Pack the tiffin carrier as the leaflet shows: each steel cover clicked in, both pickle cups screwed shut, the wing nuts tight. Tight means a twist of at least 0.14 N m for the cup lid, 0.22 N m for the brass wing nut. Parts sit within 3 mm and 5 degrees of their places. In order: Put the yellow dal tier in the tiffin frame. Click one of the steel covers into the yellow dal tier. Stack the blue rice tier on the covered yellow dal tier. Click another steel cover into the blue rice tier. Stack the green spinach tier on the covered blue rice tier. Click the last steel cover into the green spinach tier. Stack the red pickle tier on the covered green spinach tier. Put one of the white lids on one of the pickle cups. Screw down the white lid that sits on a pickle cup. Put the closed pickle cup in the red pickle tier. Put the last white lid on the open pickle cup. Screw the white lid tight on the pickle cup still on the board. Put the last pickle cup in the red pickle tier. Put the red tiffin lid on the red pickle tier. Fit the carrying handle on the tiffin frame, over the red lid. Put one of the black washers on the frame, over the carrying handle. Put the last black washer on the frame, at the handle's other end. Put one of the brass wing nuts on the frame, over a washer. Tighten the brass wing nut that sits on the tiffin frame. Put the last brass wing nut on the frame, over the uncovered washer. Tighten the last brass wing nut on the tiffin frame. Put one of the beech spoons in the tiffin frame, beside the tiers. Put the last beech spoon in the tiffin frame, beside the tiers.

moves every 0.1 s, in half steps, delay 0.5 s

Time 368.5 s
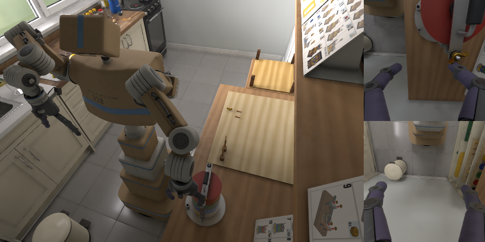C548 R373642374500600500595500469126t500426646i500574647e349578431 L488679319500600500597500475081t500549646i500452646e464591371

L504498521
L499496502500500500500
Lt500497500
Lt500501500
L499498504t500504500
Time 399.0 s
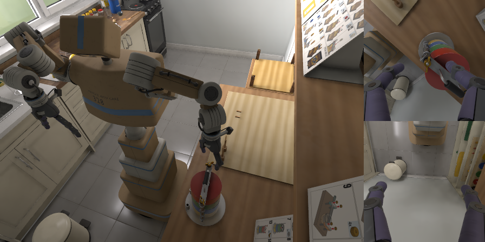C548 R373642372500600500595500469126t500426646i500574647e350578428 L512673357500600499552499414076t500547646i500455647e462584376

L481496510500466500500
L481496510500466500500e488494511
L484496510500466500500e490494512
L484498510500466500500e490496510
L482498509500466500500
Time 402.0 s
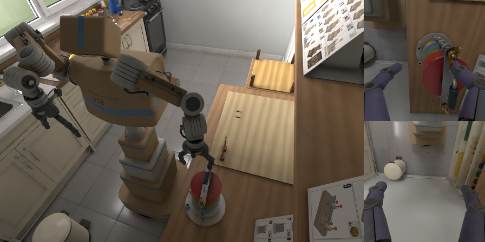C548 R373642372500600500595500469126t500426646i500574647e350578428 L498678353500600500597500476084t500553646i500452647e453585378

L531498515
L531498500t500503500e530496491
L526498487t500505500
L518498478t500506500
L507496472t500507500
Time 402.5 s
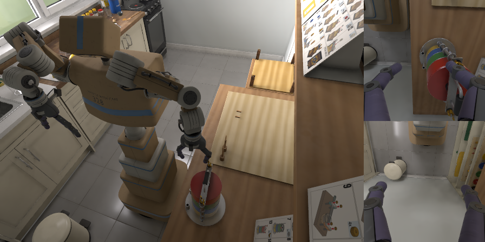C548 R373642373500600500595500469126t500426646i500574647e350578429 L498678361500600500597500475076t500545646i500452647e450584381

L496496471t500507500
L485498475
L475498480
L469496493
L467496506t500498500
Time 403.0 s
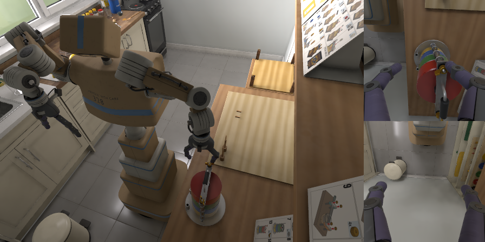C548 R374642373500600500595500469126t500426646i500574647e350578428 L504678358500600501597500476077t500546646i500452647e457583378

L469496519t500496500
L477496528t500494500
L489496535t500493500
L502498538t500493500
L515498538t500494500
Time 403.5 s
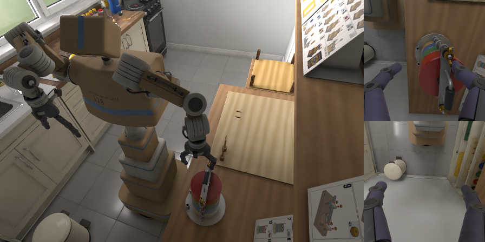C548 R374642372500600500595500469126t500426646i500574647e350578428 L500678353500600500597500476085t500554646i500452647e454585378

L526498529t500497500
L533498514
L531498500t500503500
L524498486
L518498478t500506501
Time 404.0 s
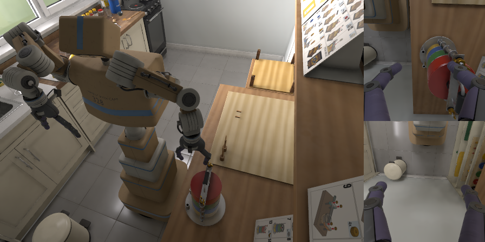C548 R373642372500600500595500469126t500426646i500574647e350578429 L496678359500600500597500474078t500547646i500452647e449584381

L507498475t500507501
L496498471t500507500
L483498473t500506500
L475496480
L469496493
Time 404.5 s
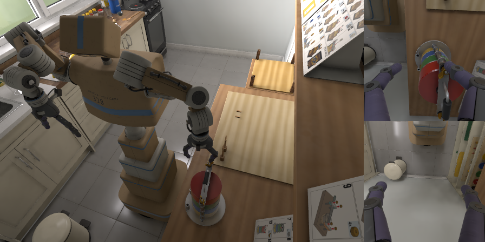C548 R373642373500600500595500469126t500426646i500574647e350578428 L504679360500600500597500475074t500543646i500452647e455584379

L467496506t500498500e480496512
L469496519t500496500
L477496528t500494500
L489498535t500493500
L501498540t500492500
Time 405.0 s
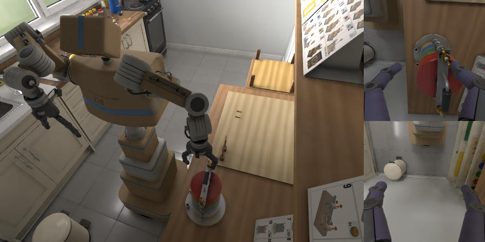C548 R374642372500600500595500469126t500426646i500574647e350578428 L501679353500600501597500476085t500554646i500452647e455585377

L515498538t500493500
L526498529
L533498514
L531498500t500503500
L524498486t500505500
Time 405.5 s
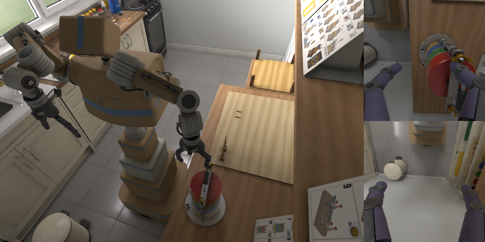C548 R373642372500600500595500469126t500426646i500574647e350578429 L496679357500600500597500474082t500551646i500452647e450584381

L518498478t500506500
L507498472t500507500
L496498471t500507500
L485496475
L475496480t500503500
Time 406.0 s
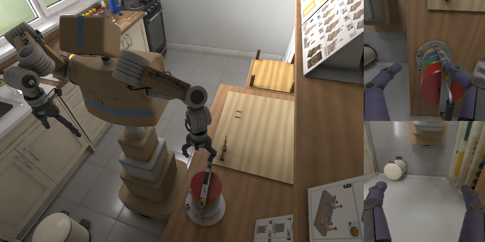C548 R373642373500600500595500469126t500426646i500574647e350578428 L503679361500600500597500475074t500543646i500452647e454583379

L469496493
L467496506t500498501
L472496516t500496501e481494513
L479498522t500494501
L487498525t500493500
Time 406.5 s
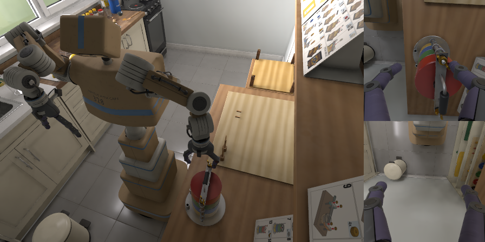C548 R374642372500600500595500469126t500426646i500574647e350578428 L503679354500600501597500476083t500552646i500452647e457585377

L493498525t500492500
L499498520t500492500
hold
Lt500496500
hold
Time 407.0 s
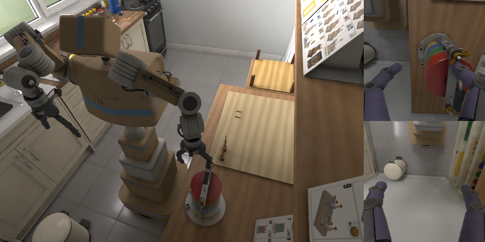C548 R373642372500600500595500469126t500426646i500574647e350578428 L497679355500600500597500475085t500554646i500452647e451584380

hold
Lt500501500
L501496508t500502500
L503496513t500503500
L503498515t500503500
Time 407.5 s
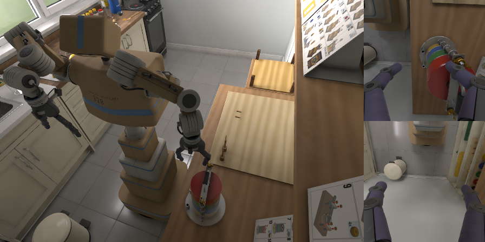C548 R374642373500600500595500469126t500426646i500574647e350577429 L496679358500600500597500475076t500545646i500452647e450584381

L506498515t500503500
L507498514t500503500
L510496513t500504500
L510496513
L510496510
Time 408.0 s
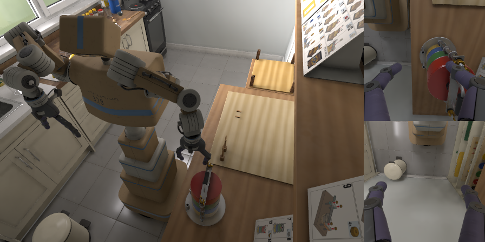C548 R373642372500600500595500469126t500426646i500574647e350578428 L497679359500600500597500475077t500546646i500452647e450583381

L511498506t500504500
L513498506
L513498503t500505499
L513498500
L513496497
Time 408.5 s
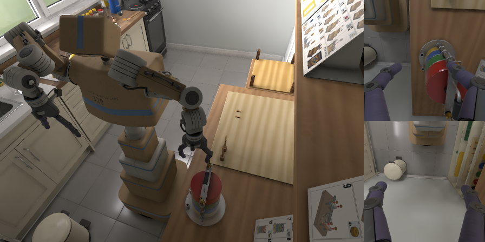C548 R373642373500600500595500469126t500426646i500574647e350578428 L498679361500600500597500475078t500547646i500452647e451583381

L513496497
L509496495t500505500
L506496492
L505498491
L505498491
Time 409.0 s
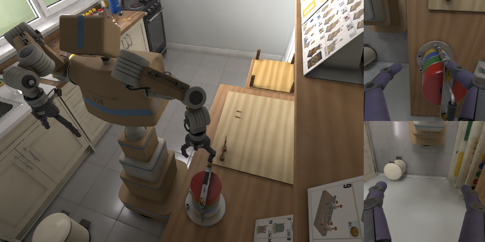C548 R373642373500600500595500469126t500426646i500574647e350578428 L501679361500600500597500475079t500548646i500452647e454583380

L503496490t500503500
L502496488
L500496487
L499496486t500503500
L497498487
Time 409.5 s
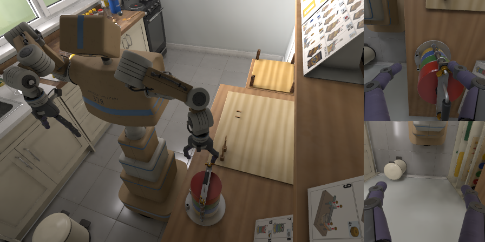C548 R373642373500600500595500469126t500426646i500574647e350578428 L504679359500600500597500476080t500549646i500452647e456583378

L496498486
L499496502500500500500
hold
Lt500501500
Lt500498500
